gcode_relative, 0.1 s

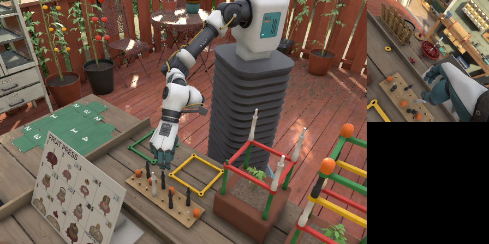R 471 -591 225, 1 0 -100, 78 -62 1, 28, tips 15 25 124, 24 68 126, 7 68 125, -10 40 66, -21 39 60. Base. Camera 1103 -754 869, -76 26 -59, 32 95 0

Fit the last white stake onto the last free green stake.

G91 G1 X-10.6 Y-12.0 Z-13.7 A-0.1 B-0.2 C-1.1 S27.6
